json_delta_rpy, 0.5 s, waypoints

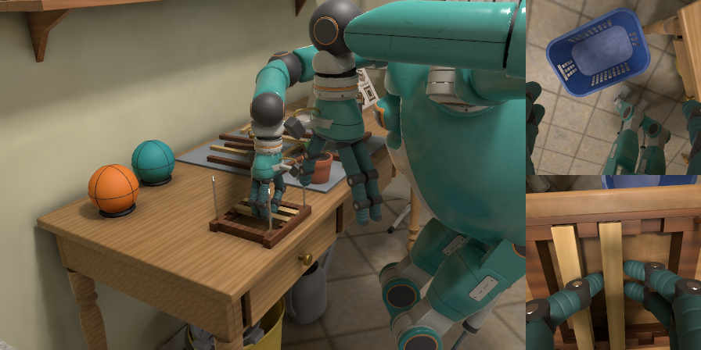R 431 120 32, 3 3 -100, 50 87 4, 17, tips 0 -17 144, 12 17 147, -12 17 147. L 310 424 219, 0 0 -100, 56 -83 0, 126, tips 0 75 145, 12 -74 147, -12 -74 147. Base. Camera 359 1049 514, 8 -92 -39, -100 -7 -5

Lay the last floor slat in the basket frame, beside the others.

{"right": {"position": {"x": 30.7, "y": -91.1, "z": 120.7}, "rotation": {"roll": -0.5, "pitch": 0.6, "yaw": -1.4}, "grip": 0.24, "thumb": {"thumb_x": 0.0, "thumb_y": -6.7, "thumb_z": 0.9}, "index": {"index_x": 0.0, "index_y": 4.7, "index_z": 0.0}, "middle": {"middle_x": 0.0, "middle_y": 4.7, "middle_z": 0.0}}, "left": {"position": {"x": 0.0, "y": -0.1, "z": 0.1}}, "base": {"forward": -0.2, "left": -0.1, "turn_left": 0.0}}
